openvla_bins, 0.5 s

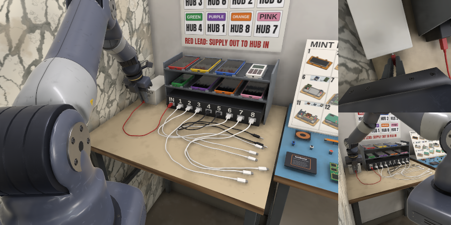R -112 -58 1010, 21 69 69, 87 18 -46, 10. Base. Camera 471, -7 -87 -49

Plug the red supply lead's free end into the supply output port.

133 123 135 128 128 128 0 128 128 128
